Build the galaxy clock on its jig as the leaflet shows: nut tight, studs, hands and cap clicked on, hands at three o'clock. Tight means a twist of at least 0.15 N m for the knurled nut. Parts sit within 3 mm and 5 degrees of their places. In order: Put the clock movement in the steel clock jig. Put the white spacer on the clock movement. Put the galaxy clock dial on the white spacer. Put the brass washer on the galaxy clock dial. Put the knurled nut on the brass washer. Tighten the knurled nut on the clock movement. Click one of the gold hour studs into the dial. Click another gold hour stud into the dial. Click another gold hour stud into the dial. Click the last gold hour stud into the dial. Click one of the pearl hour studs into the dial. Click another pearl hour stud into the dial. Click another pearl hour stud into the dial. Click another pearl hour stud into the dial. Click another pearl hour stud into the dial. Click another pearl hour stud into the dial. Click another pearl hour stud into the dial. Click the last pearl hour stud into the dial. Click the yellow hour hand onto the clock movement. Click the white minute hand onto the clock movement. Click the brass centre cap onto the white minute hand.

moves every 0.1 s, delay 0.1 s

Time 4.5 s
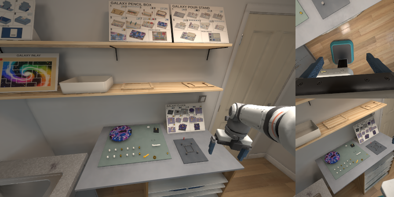C523 R584609330500600499596500472110e542524253 E516523

hold
B500500503
B500500512
B500500526
R499500500 B500500542
B500500558
B500500573
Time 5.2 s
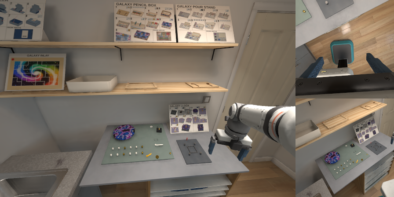C523 R584609330499600499596500472110e542524253 E516523

R499500500 B501500587
B501501598
R499500501 B501501607
R499500501500499500500 B500501613
B501503617
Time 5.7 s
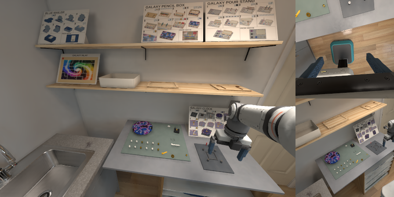C523 R584609331500600499596500473110e541524253 E516523

B503504616
B500501607
B498500602
B500505591
B500506580
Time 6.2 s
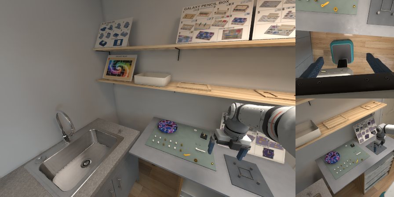C523 R584609331500600499596500473110e542524252 E516523

R499501503 B498502568
B499504555
B499506538
B499505523
R502500498500501500500 B506505510
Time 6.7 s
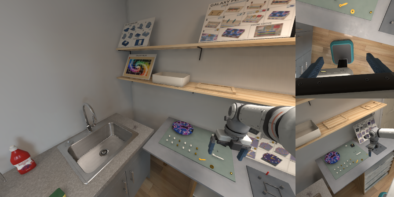C523 R584609330500600499596500473110e542524252 E516523

R504499497 B516506494
B527504475
B536503456
B543501438
R501500499 B547499427
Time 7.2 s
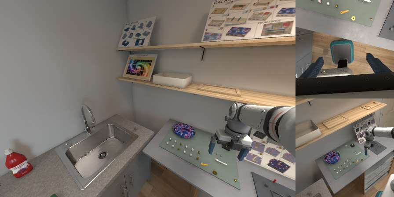C523 R584609331500600499596500472110e541524251 E516523

B549498421
B548497421
B543497423
B537495433
B528494448
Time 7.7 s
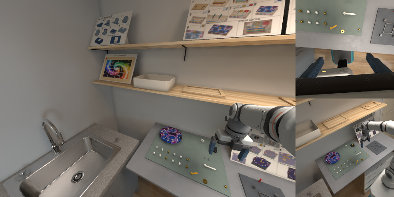C523 R585609330500600499596500472110e542524253 E516523

B516493464
hold
R498499497
R499499499
hold
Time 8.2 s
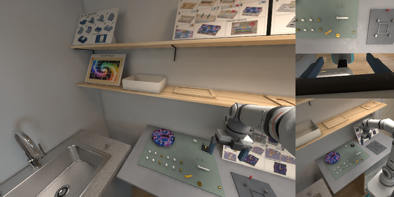C523 R584609330500600499596500472110e542524253 E516523

hold
hold
hold
hold
B500500500 E499501
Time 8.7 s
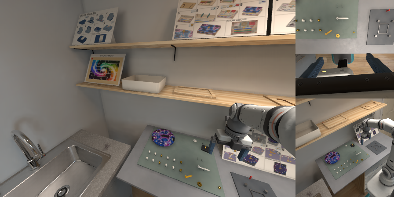C523 R584609330500600499596500472110e542524253 E516523

E484512
E455532
E420557
E392577
E382585
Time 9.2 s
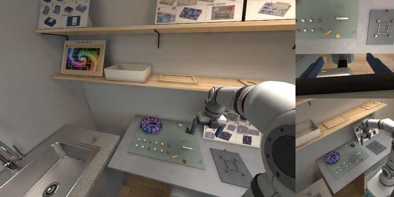C536 R548604355500600499600500504110e531519268 E498536

E392577
E423555
hold
hold
hold
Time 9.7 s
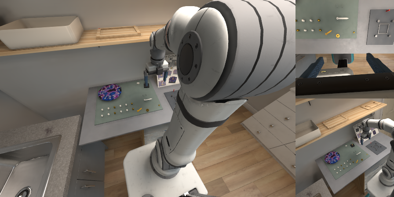C550 R504599368500600499593500536110e517514280 E479550

hold
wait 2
R499501501500500500497
R497505506500501500500
R493512512500502500492
R488520520500503500500
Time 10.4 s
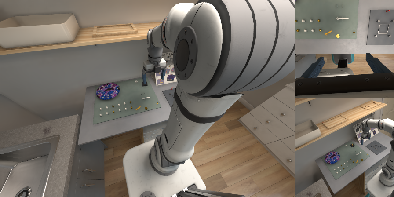C550 R503600369500600499594500535103e516514283 E479550

R484526527500504500493
R482531533500505500500
R481535538500506500493
R482537542501506501500
R484538543501506501496
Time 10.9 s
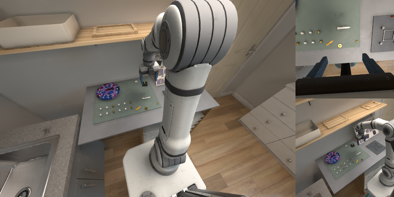C550 R493617387500600499596500526086e511518305 E479550

R486538544501506500500
R488537546501505500496
R490536547501505500500
R493535548501505501500
R496534549501505501500
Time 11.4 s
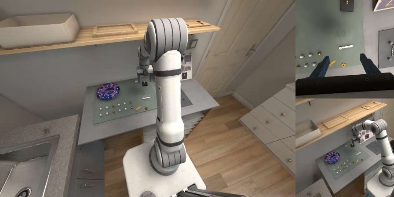C550 R488634407501600499598500518078e505531332 E479550

R497534550501505500497
R498533549501504500500
R499532548501504500500
R500528543501504500500
R500524537501503500500
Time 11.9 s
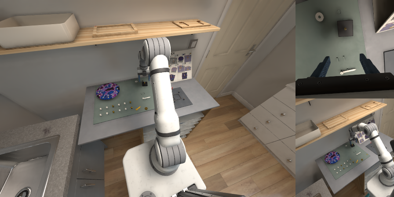C550 R486651432500600499599500510075e502551353 E479550

R500517527501502500500
R500512519501502500500
R500506510
R500502504
hold
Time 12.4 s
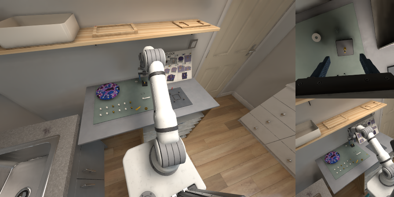C550 R486658442500600499600500507075e502561360 E479550

hold
hold
hold
R500508501
R500517503500499501500
R501527504500498500500
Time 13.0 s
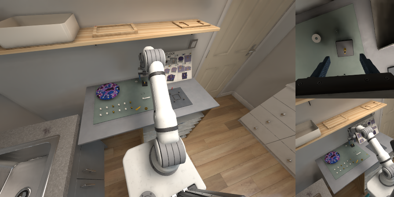C550 R486660443500600500600500507075e502562361 E479550

R501529505500498500500
R500525503
R500519502
R500510500
R500504500
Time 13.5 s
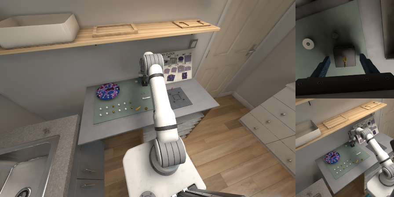C550 R486673445500600500600500509075e501569365 E479550

hold
R500500500500500500460
R500499500500500500460
R500499499500500500460
R500499499500500500460
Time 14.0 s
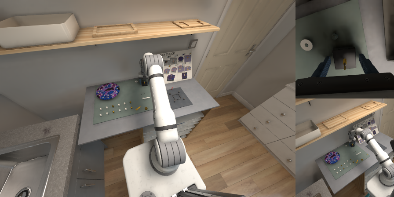C550 R486673445500600500600500509064e501569365 E479550

R500500500500500500460
R500500500500500500460
R500500500500500500490
R500500500500500500490
R500500500500500500490
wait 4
R501492499
R502485495500499500500
R505483484
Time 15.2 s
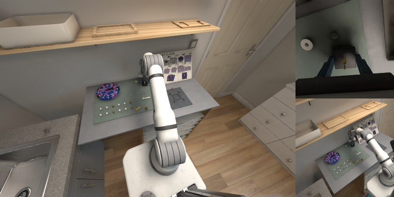C550 R486671444500600500600500509055e502567363 E479550

R509488470500498500500
R512490458500497500500
R515491451500496500500
R520492449500496500500
R525493451499496500500
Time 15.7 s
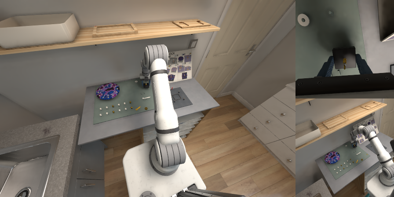C550 R492665426500600501599500514055e505549352 E479550

R533494457499496500500
R540495463499496500500
R548498473500496499500
R552500482500497499500
R555502489499498499500
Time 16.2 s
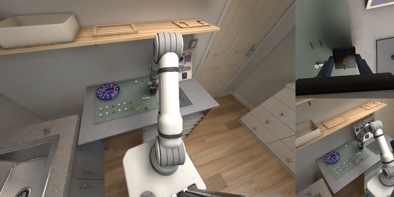C550 R514663407500600500598500522055e516538342 E479550

R556502492499498500500
R556502492500497500500
R556502493
R555502493500498499500
R553502494500498499500
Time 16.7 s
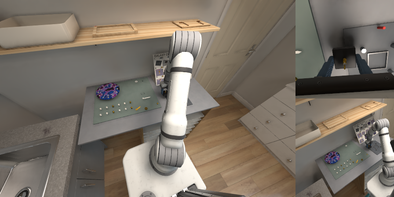C550 R542664403499600500597501525055e530538341 E479550

R547502495500498499500
R539502495500498499500
R530501496
R521500498
R511500499
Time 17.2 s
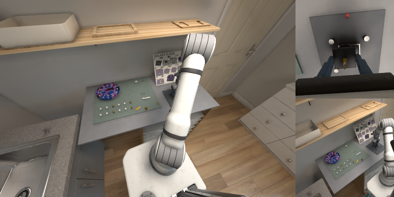C550 R560665401500600500596500528055e539540340 E479550

hold
hold
hold
hold
R500505500
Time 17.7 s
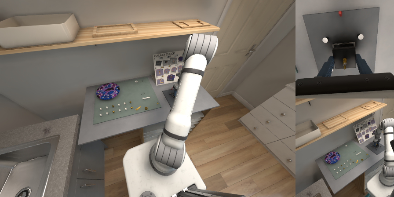C550 R561665401500600500596500528055e540540340 E479550

R500511500
R500513500
R499511500
R499509500
R500509500
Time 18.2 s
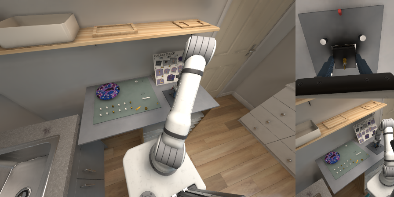C550 R561671401500600500596500528055e541543343 E479550

R501506500
hold
R500500500
hold
R500500500501500500511
hold
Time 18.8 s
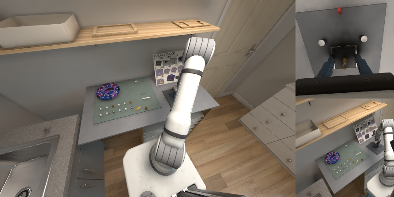C550 R561672401500600500596500528055e541544344 E479550

hold
hold
hold
hold
R500492500
R500482500
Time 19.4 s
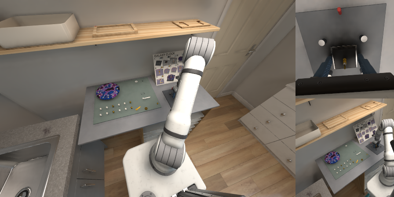C550 R561672401500600501596500528066e541543343 E479550

R499471500
R495466501499501500496
R481470506499504500500
R464480511500507500492
R451491515500509500500
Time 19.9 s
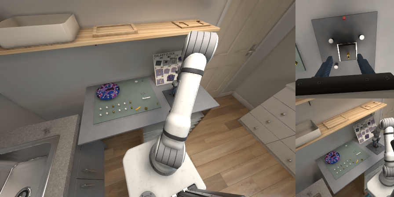C550 R554658403500600501597500523058e535536337 E479550

R446498516500510501496
R446501517500511501500
R446501518500511501496
R446501519500511500500
R446503519500511500497
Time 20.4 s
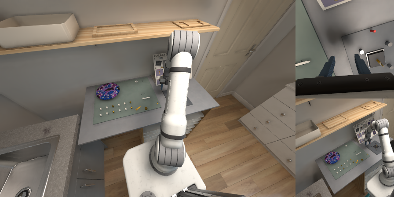C550 R527658412500600500600500504050e522538342 E479550

R447504521500511501500
R449504524500511501500
R450506526500511501500
R451507528501511501496
R452508529501511501500
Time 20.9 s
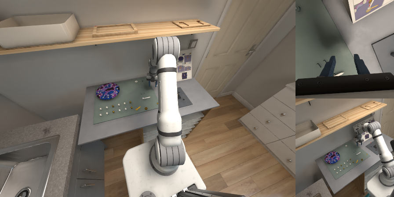C550 R498661426500600500598500482043e509546350 E479550

R454509531500511500500
R456510533500511500500
R457511535500511501497
R458511535501511501500
R460512534501511501500
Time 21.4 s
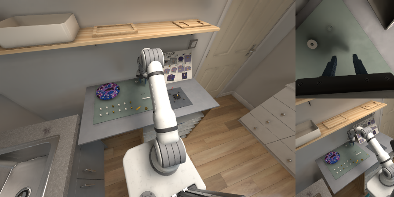C550 R478665441500600500594500465040e497564361 E479550

R465511530501510500500
R471509526500508500500
R479506519500506501500
R484504513500504501500
R492501507
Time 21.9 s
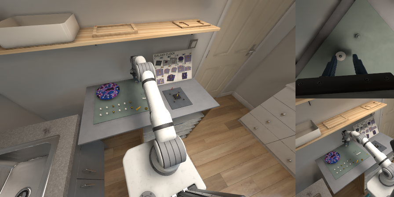C550 R463670453500600499588500452040e490584368 E479550

R497500503501501500500
hold
hold
hold
R500503500
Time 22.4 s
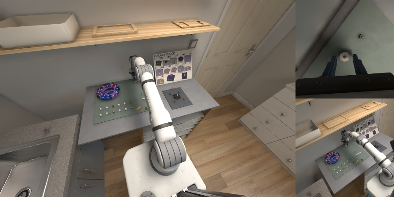C550 R463670454500600500588500452040e490585369 E479550

R500506499
R499509499
R499507500
R500504500
hold
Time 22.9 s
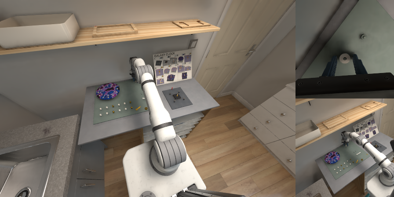C550 R463673454500600500588500452040e489587369 E479550

R501500500500500500460
hold
R500500500
hold
hold
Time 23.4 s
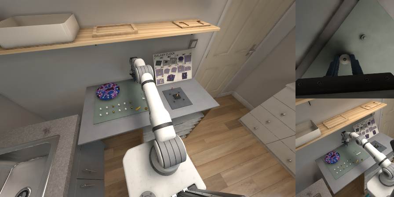C550 R463673454500600500588500452027e489587369 E479550

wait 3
R501491499
R503484497500499500500
R513482489500496500500
R524487479500493500500
R534488471500491500500
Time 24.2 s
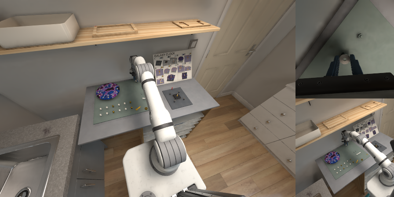C550 R467668451500600500589500455027e492576366 E479550

R539488466500490500500
R542488463499489500500
R543489463499488499500
R545490464499488499500
R546491466500488499500
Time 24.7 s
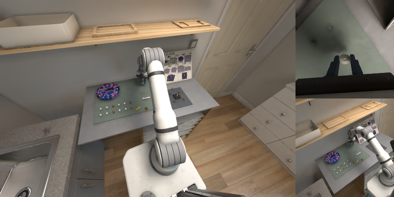C550 R487663434500600500596500473027e503553355 E479550

R547491468500489500500
R548492470499489500500
R550494473499488499500
R552496475500488499500
R553497477500489499500
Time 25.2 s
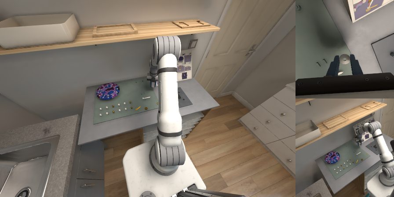C550 R514659417500600500600500496027e516541345 E479550

R554497479500489500500
R554499482499489499500
R555500483499489499500
R555500484500489499500
R553500485500490500500
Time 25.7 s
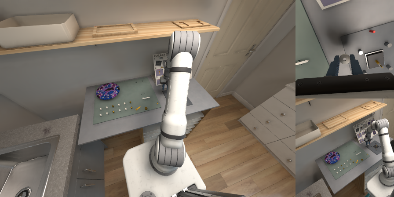C550 R542658408500600500599500516027e529537340 E479550

R547500486500491499500
R539500488500492499500
R529500491500494499500
R521500494500496500500
R511500497
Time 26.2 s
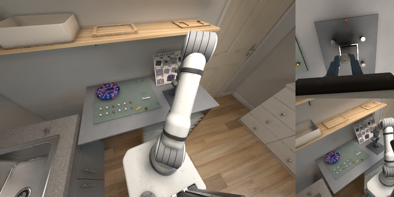C550 R559658403500600500596500527027e538537337 E479550

R504499499
hold
hold
hold
R500507499
R500515498
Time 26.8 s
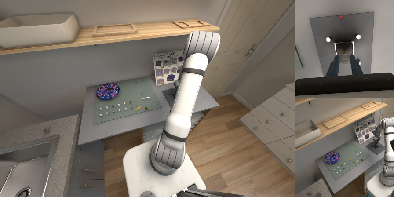C550 R561659402500600500596500528027e539537337 E479550

R501519498
R501518499
R500515499
R499513500
R500513500
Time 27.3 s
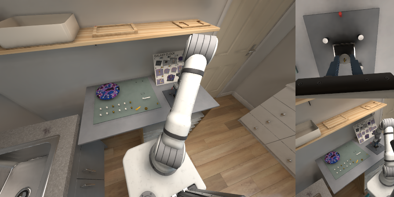C550 R561667401500600500596500528027e540541341 E479550

R500513500
R500509500
hold
hold
R500501500500500500511
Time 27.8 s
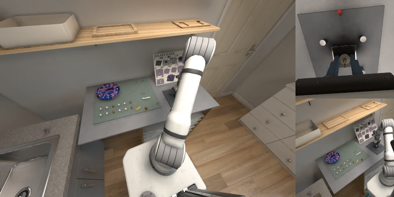C550 R561671402500600500596500528027e541543343 E479550

hold
hold
hold
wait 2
R499498499
R499492499
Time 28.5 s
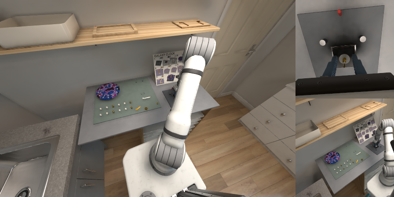C550 R561670401500600500596500528038e541543343 E479550

R500485500
R500479500
R500478500
R500482500
R500488500
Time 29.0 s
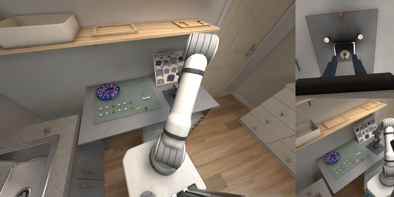C550 R561662401500600500596500528038e539538338 E479550

hold
hold
hold
R490494502502503500504
R479488504504506501511
